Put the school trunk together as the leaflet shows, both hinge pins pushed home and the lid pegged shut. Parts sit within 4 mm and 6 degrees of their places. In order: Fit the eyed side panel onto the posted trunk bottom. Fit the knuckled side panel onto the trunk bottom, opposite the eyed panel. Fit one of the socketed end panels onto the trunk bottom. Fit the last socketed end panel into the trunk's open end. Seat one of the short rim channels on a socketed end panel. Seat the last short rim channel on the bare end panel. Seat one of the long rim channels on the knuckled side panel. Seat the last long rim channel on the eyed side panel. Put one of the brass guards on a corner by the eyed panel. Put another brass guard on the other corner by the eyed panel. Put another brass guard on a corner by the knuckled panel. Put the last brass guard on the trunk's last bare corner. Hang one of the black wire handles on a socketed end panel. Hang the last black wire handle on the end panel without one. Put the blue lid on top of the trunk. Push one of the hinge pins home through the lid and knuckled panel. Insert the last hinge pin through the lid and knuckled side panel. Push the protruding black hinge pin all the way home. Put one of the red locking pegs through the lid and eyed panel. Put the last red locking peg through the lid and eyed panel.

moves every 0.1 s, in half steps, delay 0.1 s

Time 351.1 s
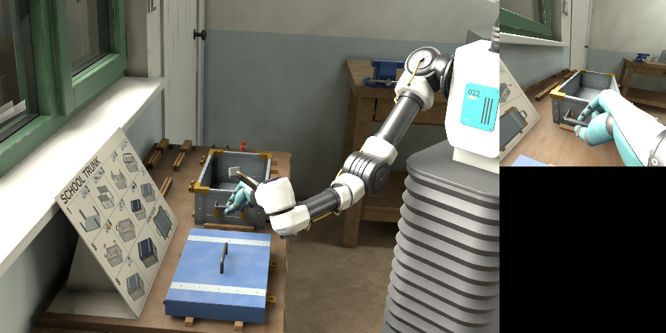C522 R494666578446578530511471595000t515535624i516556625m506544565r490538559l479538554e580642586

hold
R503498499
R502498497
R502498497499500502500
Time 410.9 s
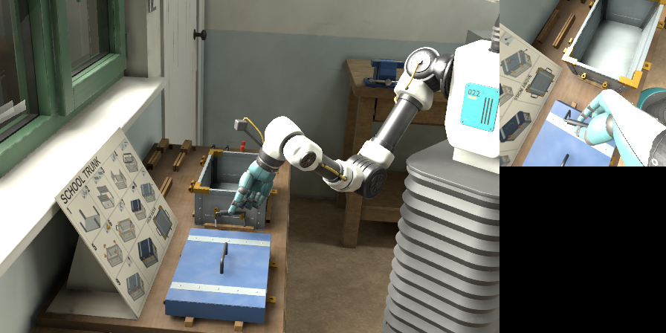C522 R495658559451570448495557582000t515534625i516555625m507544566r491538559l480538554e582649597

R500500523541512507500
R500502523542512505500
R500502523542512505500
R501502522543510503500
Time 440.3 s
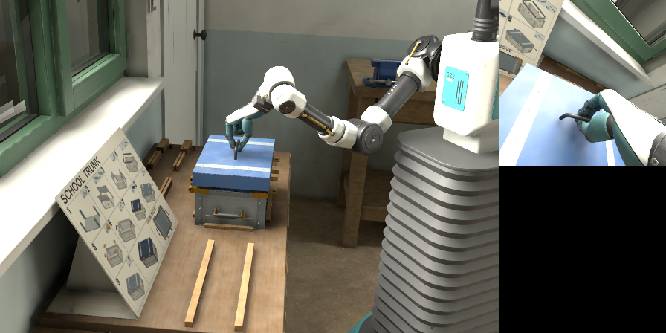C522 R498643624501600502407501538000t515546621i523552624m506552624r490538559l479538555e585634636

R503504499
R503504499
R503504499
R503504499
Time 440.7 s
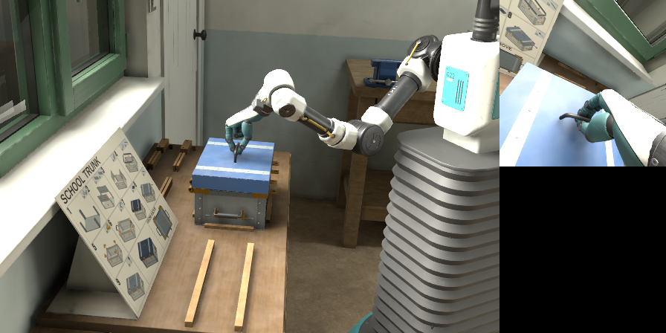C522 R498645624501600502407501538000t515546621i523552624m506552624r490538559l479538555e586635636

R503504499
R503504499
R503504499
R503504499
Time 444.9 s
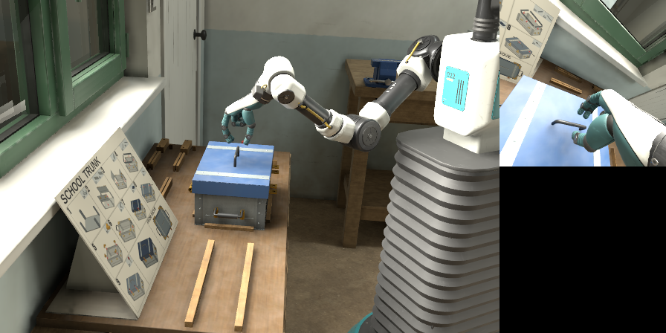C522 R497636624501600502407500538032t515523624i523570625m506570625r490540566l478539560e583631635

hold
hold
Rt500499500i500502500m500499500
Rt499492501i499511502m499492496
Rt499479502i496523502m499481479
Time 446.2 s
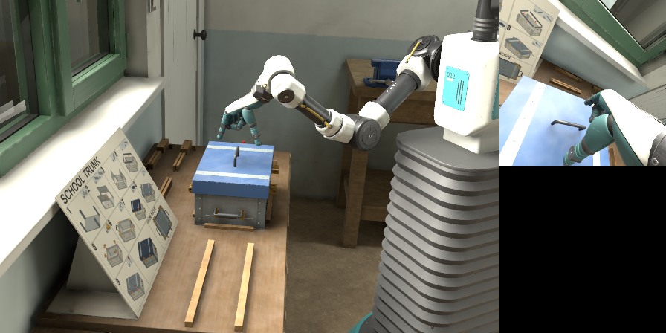C522 R497636624501600502407500538071t516488623i516603625m506543575r490540566l478539560e583631635

R494514578497494501500t499515501i499487501
R491518601500492500500t500512500i500489500
R489522613500490500500t500513500i500489500
R487526615500490500500t500513500i500491500
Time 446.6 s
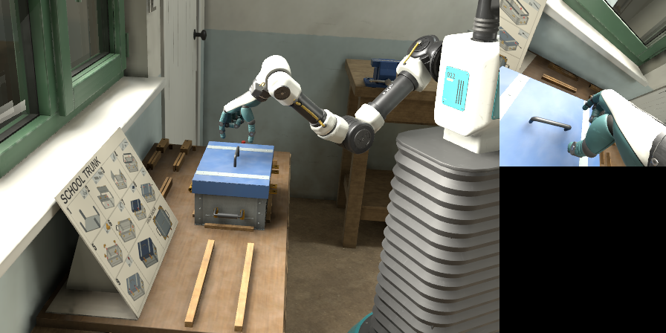C522 R495639639502600501406501534044t515506624i515587626m506543575r490540566l478539560e581636645

R487528615500490500500t500512500i500490500
R489530613500490500500t500510500i500488500
R490532611500490500500t500509500i500488500
R490534611500492500500t500508500i500493500
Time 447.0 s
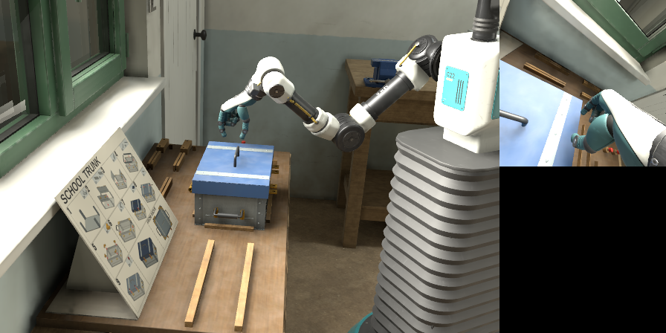C522 R492645662502600501404501527023t515520624i515573626m506543574r490540566l478539560e579642667

R490534611500492500500t500502500i500493499
R491534612500490500500t501516496i502481494m500500498r500500498l501500498
R491534612502490501500t500504499i500494499m500500499r499500500l501500500
R492534615501490503500t501514496i502488496m500500498r500500498l500500498
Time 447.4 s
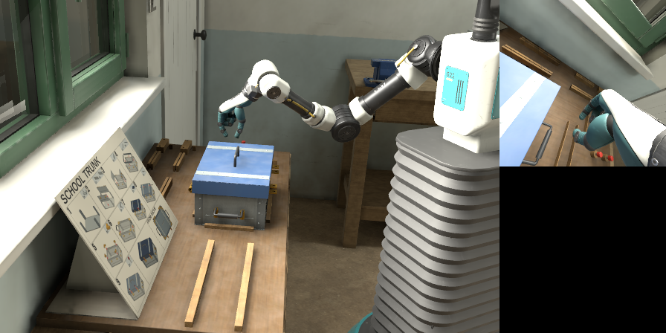C522 R490653683502600501402502521005t515531623i516558623m506543573r490541565l479539559e581643691

R493534613499490502500t500494502i499511503m500500501r500500501l500500501
R495534614499490502500
R496532613499492502500
R498532612499492502500t499496501
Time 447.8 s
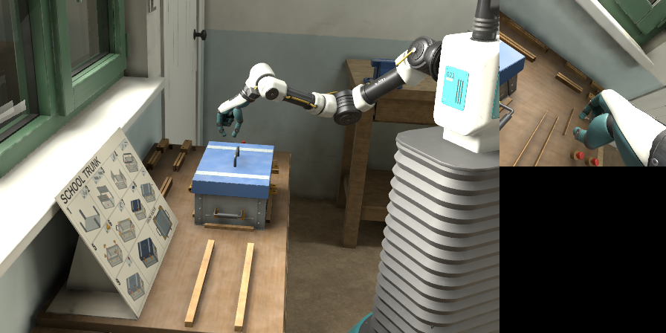C522 R488661708501600501401501514012t516528624i516566625m506543574r490540566l479539559e588634720

R501528604499492502500
R502524591499492502500
R501518574
R503512556499496502500
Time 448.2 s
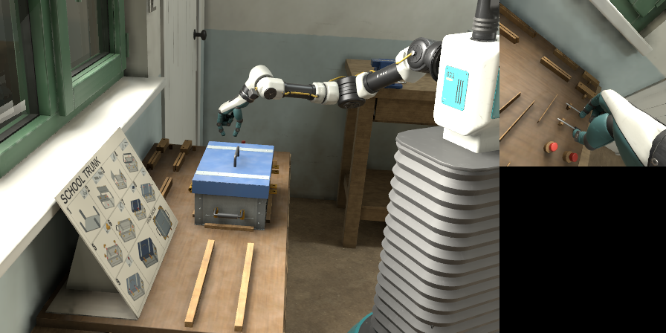C522 R488666725501600500400501509014t515526625i516567626m506543574r490540566l479539559e592627730

R504506535
R504502517
hold
hold
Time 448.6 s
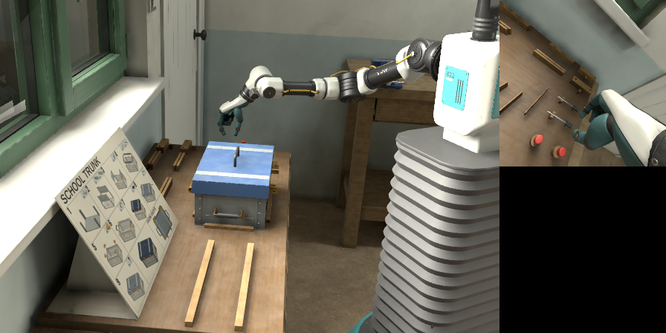C522 R488668731501600500400501508014t515526625i516567626m506543574r490540566l479539559e593623734

hold
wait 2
R499516497
R495536497
R496550495499502502500
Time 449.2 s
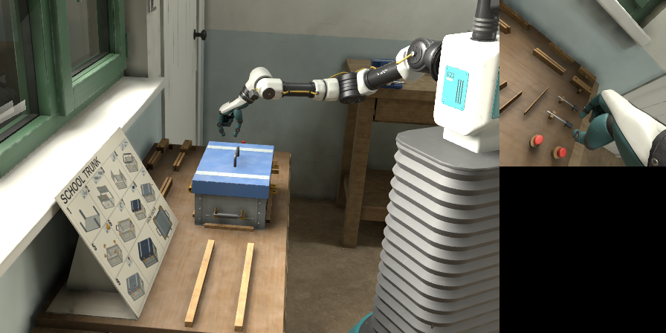C522 R488671731500600500400501508014t515526625i516567626m506543574r490540566l479539559e593624733

R498548496
R502540497
R503528499
R503512499
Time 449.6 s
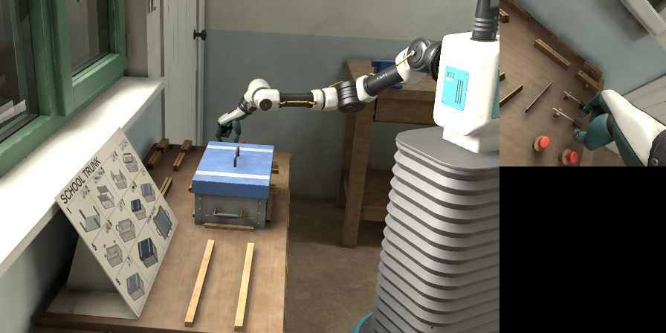C522 R487680731500600499400500509014t515526625i516567626m506543574r490540566l479539559e592630728

hold
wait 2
Rt500507500i500495500
hold
Rt500507500i500494500
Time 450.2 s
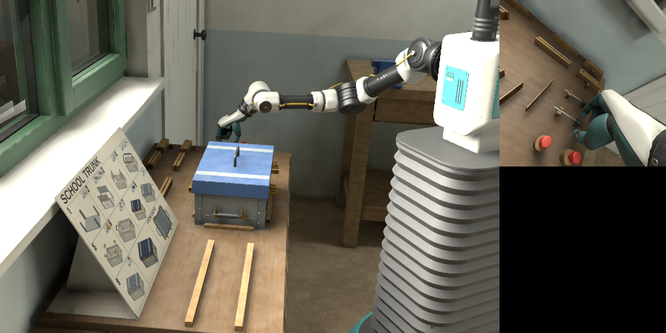C522 R487681731500600499400500509013t515527625i516566626m506543574r490540566l479539559e592631727

Rt500506500i500494500
R503496499t500505500i500494500
Rt500506500i500494500
Rt501504498i501495498
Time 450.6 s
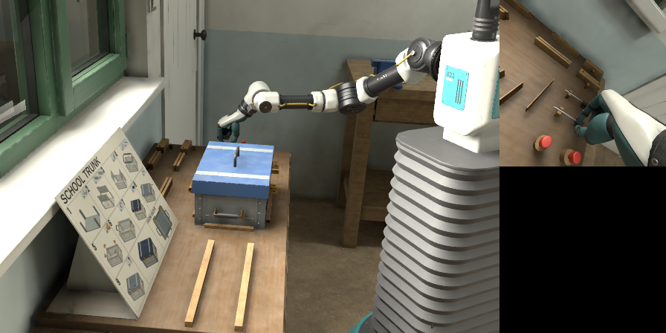C522 R487681731500600499400500509001t515535625i516559626m506543574r490540566l479539559e592631727

Rt501510496i502489496m500500498r500500498l500500498
Rt502517493i503484493m500500497r500500497
Rt502518493i503483493m500500497l501500497
Rm500500497r500500497
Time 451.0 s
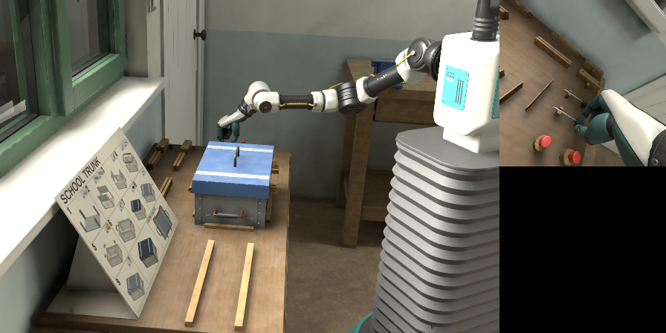C522 R487681731500600499400500509000t515536624i516558626m506543572r490540564l479539558e592631727

Rm500500497r500500497l501501498
Rm500500497l500500498
Rm500500497r500500497l500500498
hold
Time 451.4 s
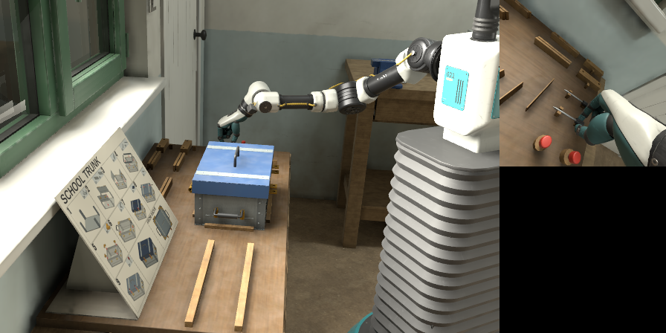C522 R487681731500600499400500509000t515537624i516557625m506544568r490540560l479540555e592631727

Rt500509498m500500497r500498498l501498500
Rt501514495m500500498
Rt501515495
Ri503485494l501500500
hold
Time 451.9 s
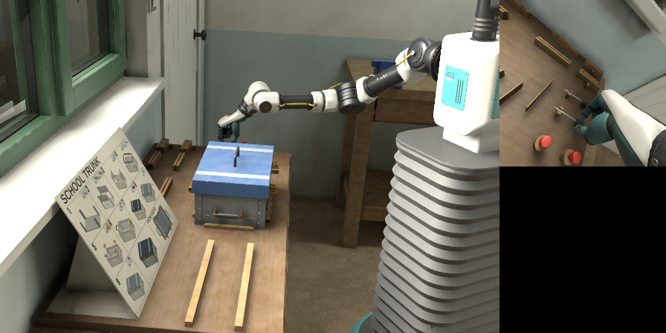C522 R487681731500600499400500509000t515535625i516557625m507544566r491538559l479538554e592631727

hold
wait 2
R504496498
hold
hold
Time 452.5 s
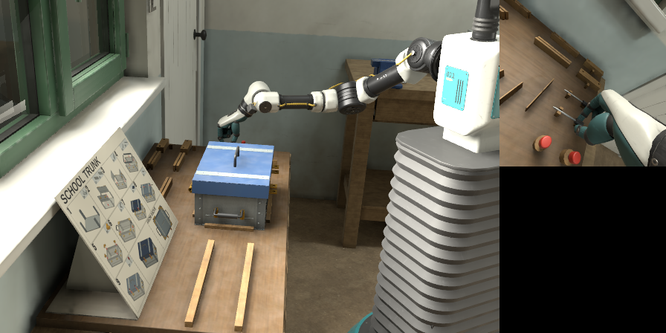C522 R487681731500600499400500509000t515536625i517557625m507544565r491538559l480538554e592631727

hold
R503484499501498498500
R503474499503494499500
R501466498504488500500
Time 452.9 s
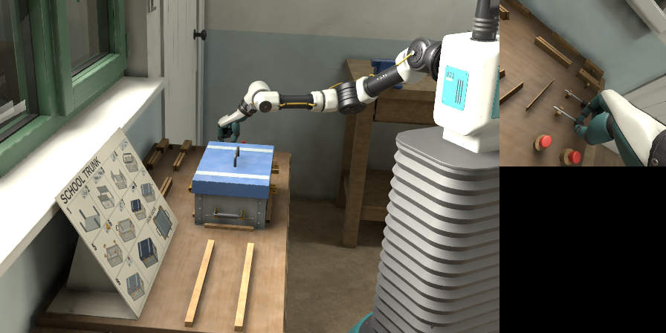C522 R487680731500600500400500508000t516536625i517557625m507544565r491538559l480538554e592631727

R501468498507480500500
R501466498509472496500
R499462497512466496500
R498458499515462495500
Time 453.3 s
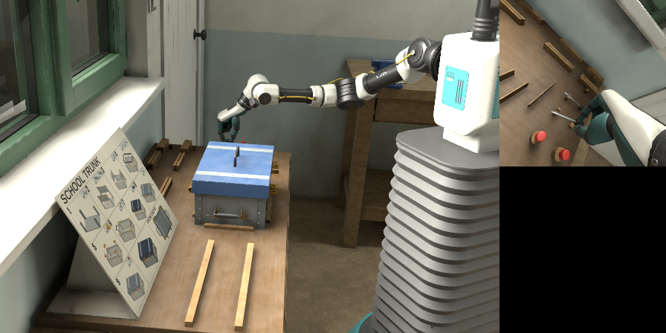C522 R486675731501600505400502494000t514536624i517557625m506544565r491538559l480538554e591628729

R498458499514462497500
R501456498514462497500
R501458498514462497500
R503456499514462497500
